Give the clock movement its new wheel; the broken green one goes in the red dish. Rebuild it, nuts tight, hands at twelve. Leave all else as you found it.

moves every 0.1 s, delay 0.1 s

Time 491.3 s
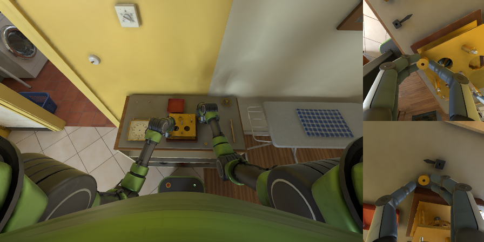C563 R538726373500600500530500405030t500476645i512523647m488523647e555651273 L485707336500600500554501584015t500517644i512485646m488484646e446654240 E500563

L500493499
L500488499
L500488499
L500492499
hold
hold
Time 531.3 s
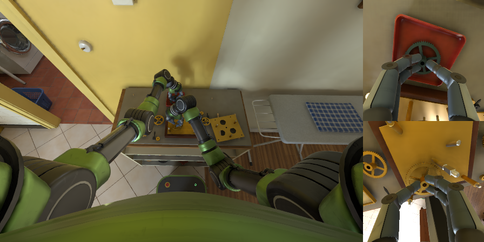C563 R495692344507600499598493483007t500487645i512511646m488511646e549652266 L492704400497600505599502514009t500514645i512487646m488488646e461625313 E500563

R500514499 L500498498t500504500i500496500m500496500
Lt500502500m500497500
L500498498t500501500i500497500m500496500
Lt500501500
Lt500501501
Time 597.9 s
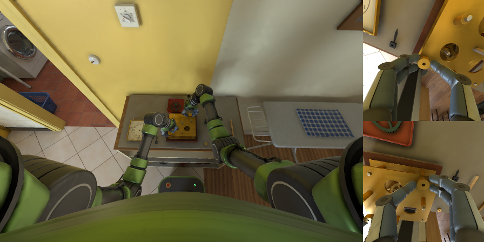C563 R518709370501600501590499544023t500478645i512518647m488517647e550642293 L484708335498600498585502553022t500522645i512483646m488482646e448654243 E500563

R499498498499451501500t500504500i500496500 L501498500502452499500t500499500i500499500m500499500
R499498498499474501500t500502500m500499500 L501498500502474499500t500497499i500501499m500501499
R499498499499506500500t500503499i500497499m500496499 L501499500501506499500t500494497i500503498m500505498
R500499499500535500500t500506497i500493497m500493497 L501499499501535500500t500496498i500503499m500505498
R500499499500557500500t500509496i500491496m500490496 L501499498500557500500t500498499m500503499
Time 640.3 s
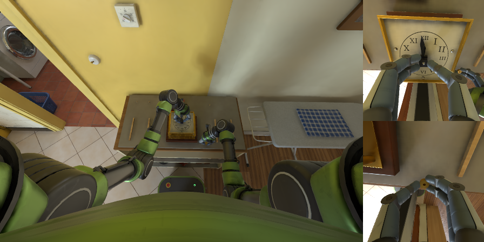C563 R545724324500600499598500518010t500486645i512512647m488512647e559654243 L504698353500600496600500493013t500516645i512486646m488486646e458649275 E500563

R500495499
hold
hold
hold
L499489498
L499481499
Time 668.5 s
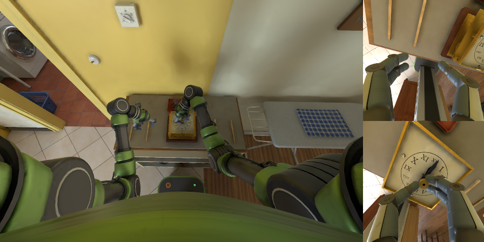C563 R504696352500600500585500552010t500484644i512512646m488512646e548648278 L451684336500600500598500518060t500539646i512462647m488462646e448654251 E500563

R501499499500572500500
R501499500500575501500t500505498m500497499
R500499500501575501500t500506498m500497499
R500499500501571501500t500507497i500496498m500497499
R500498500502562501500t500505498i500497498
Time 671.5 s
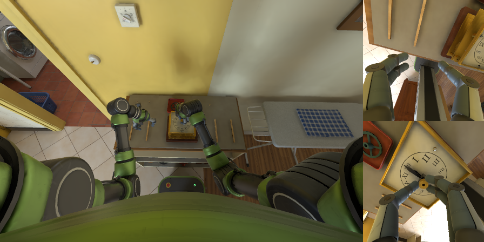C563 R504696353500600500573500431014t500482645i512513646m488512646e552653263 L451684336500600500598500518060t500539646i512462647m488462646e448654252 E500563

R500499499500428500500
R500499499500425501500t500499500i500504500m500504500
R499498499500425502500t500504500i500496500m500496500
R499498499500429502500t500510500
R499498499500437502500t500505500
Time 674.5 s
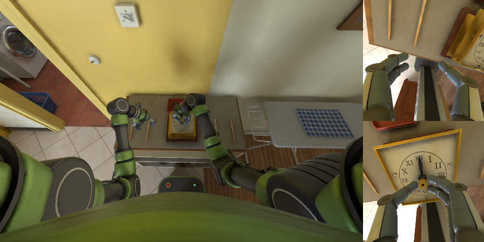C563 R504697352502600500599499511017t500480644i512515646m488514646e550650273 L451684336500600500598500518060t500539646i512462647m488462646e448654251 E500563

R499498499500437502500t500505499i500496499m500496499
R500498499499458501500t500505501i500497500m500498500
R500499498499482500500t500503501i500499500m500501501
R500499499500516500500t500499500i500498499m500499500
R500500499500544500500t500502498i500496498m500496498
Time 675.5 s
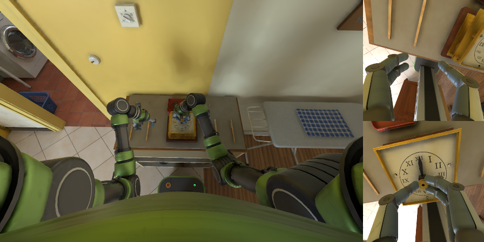C563 R504697352501600499598498479010t500483644i512511646m488510646e551651270 L451684336500600500598500518060t500539646i512462647m488462646e448654251 E500563

R500498500502563501500t500505498i500497499m500497499
R500498500502542501500t500502500i500499500m500499500
R500498500502518501500t500499500i500501500m500501500
R500499499501484500500t500498500i500502500m500502500
R500499499500456500500t500497500i500504500m500503500
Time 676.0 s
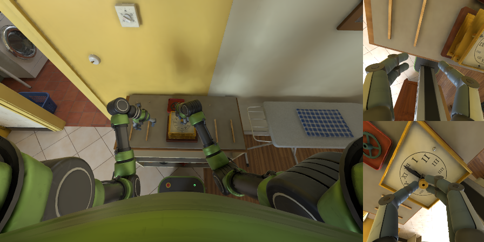C563 R504696353500600500566500425013t500482645i512511646m488512646e552653262 L451684336500600500598500518060t500539646i512462647m488462646e448654252 E500563

R500499499500437500500
R500499499500428501500t500498500
R499499499500425502500i500504500m500504500
R499499499500425502500t500503500i500496500m500497500
R499498499500429502500t500507501i500498500m500499500
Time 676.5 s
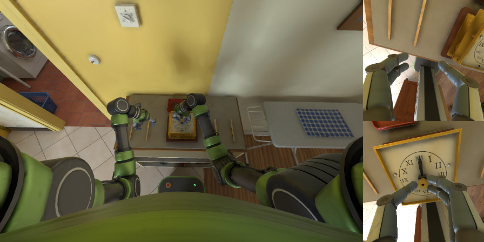C563 R504697352501600500599499511019t500480645i512516646m488515646e550650273 L451684336500600500598500518060t500539646i512462647m488462646e448654251 E500563

R500498499500437501500t500501500m500498500
R500498499499458501500t500499500i500497500m500498500
R500499498499482501500t500502499i500498499m500499500
R500499499499516500500t500506498i500495498m500497499
R500499499500544500500t500507498i500495498m500496498
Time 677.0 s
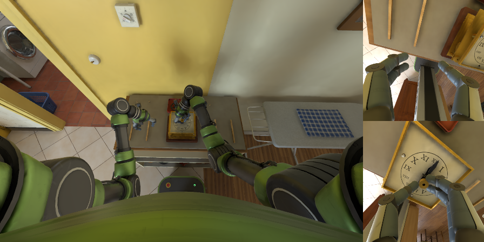C563 R504696352500600500582500557013t500483645i512513646m488513646e547647280 L451684336500600500598500518060t500539646i512462647m488462646e448654251 E500563

R501499499500564500500t500505499
R501499499501572500500i500496499m500497499
R501499499501575501500
R500499500501575501500t500506497m500497499
R500499500501571501500t500507497i500495498
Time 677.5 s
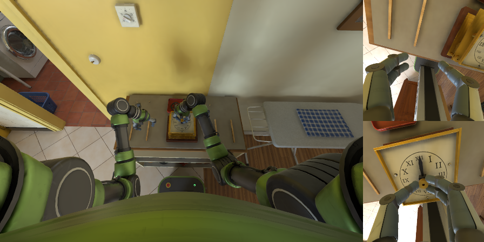C563 R504696352501600499598499478012t500483645i512512646m488512646e551651270 L451684336500600500598500518060t500539646i512462647m488462646e448654251 E500563

R501499500501562501500t500506498i500496498
R501498500502542501500t500502500i500499500m500499500
R501498500502517500500t500499500i500501500m500501500
R501499499501484500500t500497500i500502500m500502500
R500499499501456500500t500496500i500504500m500503500
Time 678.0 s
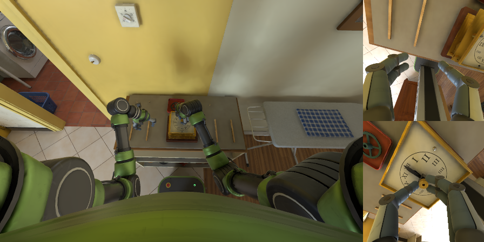C563 R504696353500600499569499427014t500482645i512513646m488513646e552653262 L451684336500600500598500518060t500539646i512462647m488462646e448654252 E500563

R500500499500437500500m500503500
R499499499500428501500i500504500m500504500
R499499499500425501500t500501500i500504500m500504500
R499498499500425502500t500503500i500496500m500497500
R500498499500429502500t500509500m500497500
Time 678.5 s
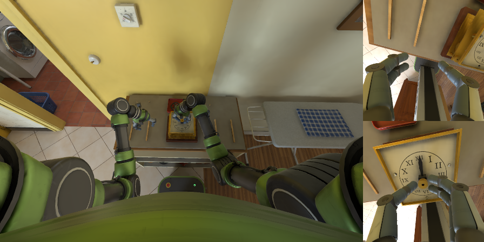C563 R504697352501600500599499511020t500480645i512517646m488517646e550650273 L451684336500600500598500518060t500539646i512462647m488462646e448654251 E500563

R500498499500437502500t500504500
R500498498499458501500t500499500i500496500m500496500
R500499498499483500500m500497501
R501499499500516500500t500502500i500499500m500501501
R500499499500544500500t500506499i500496498m500499499
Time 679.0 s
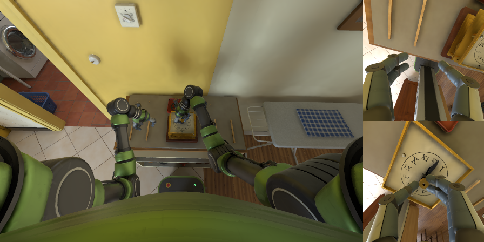C563 R504696352500600500580500560014t500482645i512513647m488513647e547647281 L451684336500600500598500518060t500539646i512462647m488462646e448654251 E500563

R500500499500563500500t500508498i500495498m500497498
R501499499500572500500t500505498i500497498m500498498
R501499500501575501500t500505498i500497499
R501499500501575501500t500506498i500496499m500499500
R501499500501571501500t500507498i500496499m500498500
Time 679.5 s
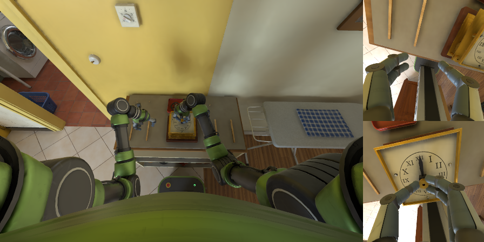C563 R504696352501600499598498479010t500484645i512511646m488512645e551651270 L451684336500600500598500518060t500539646i512462647m488462646e448654251 E500563

R501499500502563501500t500506498i500497499
R501499500502542501500t500502499i500499499m500500499
R501499500502518501500t500499500i500501500m500501500
R501499499501484500500t500497500i500502500m500503500
R501499499500456500500t500496500i500504500m500504500
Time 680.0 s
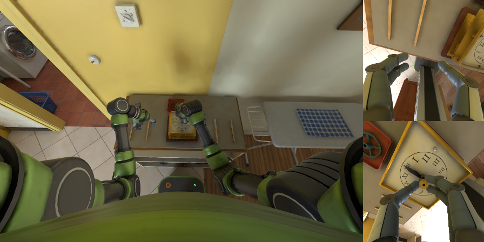C563 R504696353500600499569500427013t500483645i512512646m488513645e552653262 L451684336500600500598500518060t500539646i512462647m488462646e448654252 E500563

R500499499500437500500i500504500
R499499499500428501500
R499498499501425501500
R499498499500425502500t500504500i500497500m500499501
R500498499500429502500i500496500m500498501
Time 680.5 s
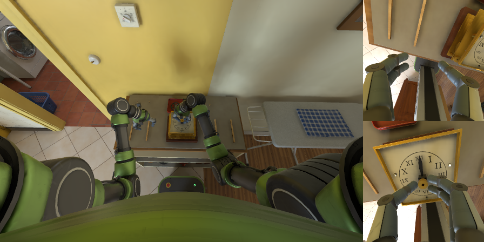C563 R504697352502600500599498511018t500480645i512516646m488516645e550650273 L451684336500600500598500518060t500539646i512462647m488462646e448654251 E500563

R500498498499438502500t500504500i500496500
R500498498499458501500t500499500i500497500m500496500
R500499498500483501500t500501500i500499500m500499500
R500499499500516500500t500503499i500498499m500499500
R500500499500544500500t500506498i500496498m500498499
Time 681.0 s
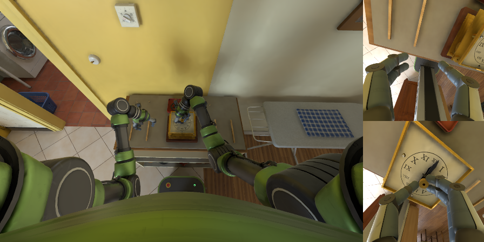C563 R504696352500600500582500557013t500483645i512513647m488513646e547647280 L451684336500600500598500518060t500539646i512462647m488462646e448654251 E500563

R500499499500563500500t500504499i500497499m500499500
R501499499500572500500m500499499
R501499500500575500500t500504499i500497499m500499499
R501499500501575501500t500505498m500498499
R501499500502571501500t500506498i500497499
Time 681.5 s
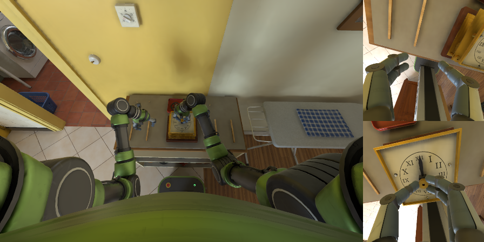C563 R504696352501600499598498479011t500484645i512512646m488512645e551651270 L451684336500600500598500518060t500539646i512462647m488462646e448654251 E500563

R501499500502563501500t500507497i500496498m500497499
R500498500502544501500t500508497
hold
Ri500495499m500496499
Rt500506498i500496499m500497499
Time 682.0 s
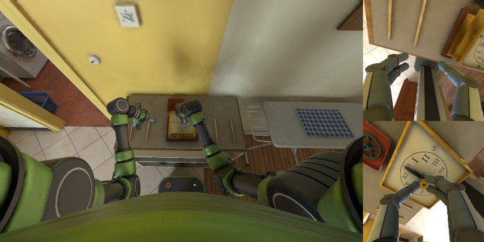C563 R504696353500600500563500422010t500485645i512512646m488512645e552653262 L451684336500600500598500518060t500539646i512462647m488462646e448654251 E500563

R501499499t500504499i500497499m500498499
hold
Rt500503499i500498499
R501499499500499500500t500501500i500499500m500499500
R501499499500494500500t500499500i500501500m500501500
R501499499500474500500t500498500i500502500m500502500
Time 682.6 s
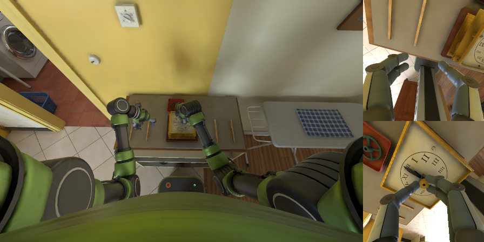C563 R504696353500600500563500423012t500484645i512512646m488513646e552653262 L451684336500600500598500518060t500539646i512462647m488462646e448654252 E500563

R501499498500453500500t500497499i500503500m500504500
R500499498500436500500i500504500
R500499499500428501500t500498500i500503500
R499499499500425501500t500499500
R499499499500425502500t500498501i500496500m500498501
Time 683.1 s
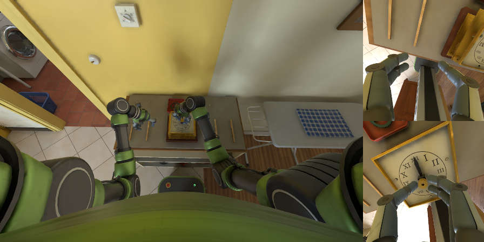C563 R504697352502600500600498490019t500480645i512516646m488516646e551651270 L451684336500600500598500518060t500539646i512462647m488462646e448654252 E500563

R500498499500429502500m500497501
R500498499500437502500i500496500
R500498499499458501500i500497500m500495500
R500499498499482500500t500504499i500498499m500499499
R500499498500516500500t500507498i500496498m500497498
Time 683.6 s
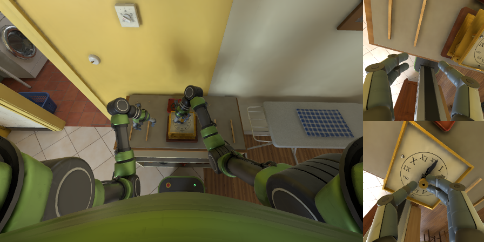C563 R504696352500600500580500560016t500479645i512513647m488512647e547647281 L451684336500600500598500518060t500539646i512462647m488462646e448654251 E500563

R500499499500544500500t500509497i500494498m500496498
R500499499500564500500i500495498
R501499499500572500500t500506498i500494498m500495498
R501499499501576501500
R500499500501575501500
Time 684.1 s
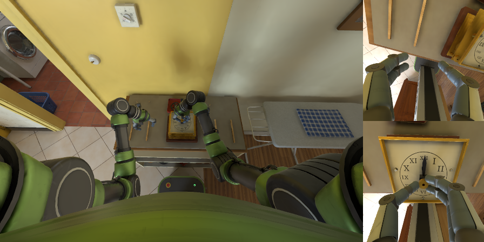C563 R504697352502600499599498489010t500483644i512511646m488511645e551651270 L451684336500600500598500518060t500539646i512462647m488462646e448654251 E500563

R500499500501571501500m500496499
R500498500502563501500t500504499i500496499m500497500
R500498500502543501500t500501500i500499500m500499500
R500498500502518501500t500499500i500501500m500501500
R500499499501484501500t500498500i500502500m500502500
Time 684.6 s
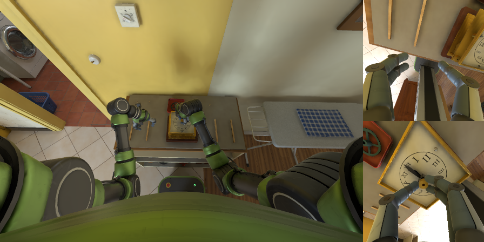C563 R504696353500600499566499425012t500483645i512512646m488512646e552653262 L451684336500600500598500518060t500539646i512462647m488462646e448654252 E500563

R500499499501456500500t500497500i500503500m500503500
R500499499500437500500
R500499499500428501500
R499499499500425501500t500501500i500505500m500504500
R499498499500425502500t500502501i500496501m500497501
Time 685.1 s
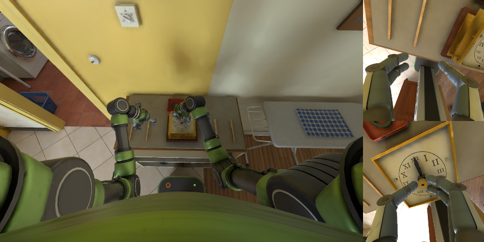C563 R504697352502600499598498480018t500480645i512514646m488514646e551652267 L451684336500600500598500518060t500539646i512462647m488462646e448654252 E500563

R500498499500429502500t500509501
R500498499500438502500t500504500i500495500
R500498499499458501500t500501500i500498499m500499500
R500499499499483501500t500503498i500495498m500498499
R500499499500516500500t500506497i500493497m500495498
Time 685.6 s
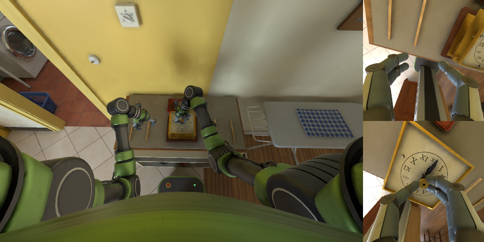C563 R504696352500600500580500560012t500483646i512513647m488512647e547647281 L451684336500600500598500518060t500539646i512462647m488462646e448654251 E500563

R500499499500544500500t500507497
R501499499500563500500t500505498m500496498
R501499499500572500500m500496498
R501499499501575500500t500506498m500496498
R501498500501575501500t500507498i500494498m500496499
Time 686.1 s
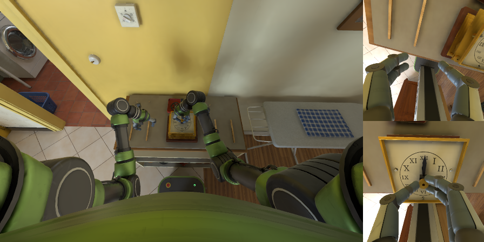C563 R504697352501600499599498488010t500484645i512511646m488510646e551651270 L451684336500600500598500518060t500539646i512462647m488462646e448654251 E500563

R501498500502571501500t500508497
R500498500502562501500t500506498i500496499m500497499
R500498500502542501500t500502499i500499499m500499499
R500498500502518501500t500499500i500501500m500501500
R501499499501484500500t500498500i500502500m500502500
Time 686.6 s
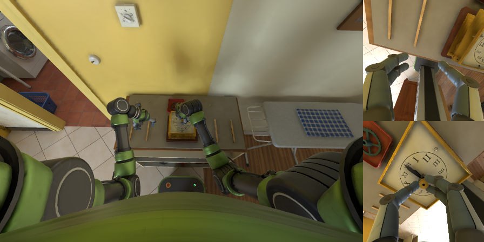C563 R504697353500600499567499425010t500484645i512511647m488511646e552653262 L451684336500600500598500518060t500539646i512462647m488462646e448654252 E500563

R500499499500456500500t500497500i500503500m500503500
R500499499500437500500t500496500i500504500m500504500
R500499499500428501500
R500499499500425501500
R499498499500425502500t500503500i500495500m500496500
